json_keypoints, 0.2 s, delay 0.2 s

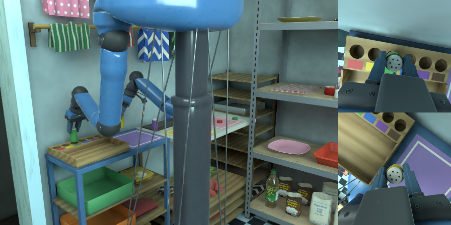R 440 -80 890, 30 30 -91, 70 -71 0, 34. L 561 137 837, 42 0 -91, -1 -100 0, 34. Base. Camera -889 970 1323, 66 -71 -24, -74 -68 -1
{"right": {"points": [403.8, -115.7, 999.2, 420.6, -60.6, 890.4, 458.9, -99.2, 890.3]}, "left": {"points": [510.2, 136.7, 945.9, 560.6, 109.4, 837.0, 561.0, 163.9, 837.1]}, "base": [0.0, 0.0, 0.000]}

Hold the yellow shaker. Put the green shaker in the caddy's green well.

{"right": {"points": [403.7, -115.6, 999.3, 432.6, -72.7, 890.6, 446.7, -86.9, 890.5]}, "left": {"points": [510.3, 136.0, 931.6, 560.8, 125.9, 822.8, 561.0, 145.9, 822.8]}, "base": [0.2, 0.0, 0.000]}
